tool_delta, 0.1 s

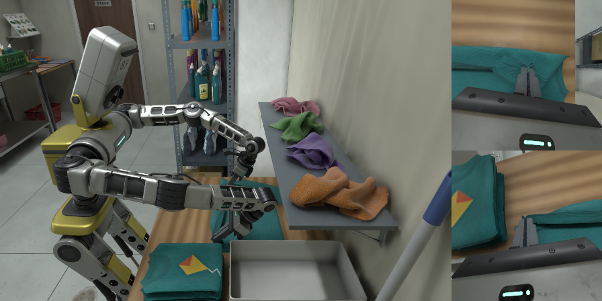R -32 691 753, -71 71 1, 2 0 100, 3. L 13 674 1043, -45 89 13, 27 0 96, 3. Base. Camera 1559, 0 45 89, 100 1 0

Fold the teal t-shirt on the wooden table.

R500500500500500500499 L512500484502499498497 B500500500
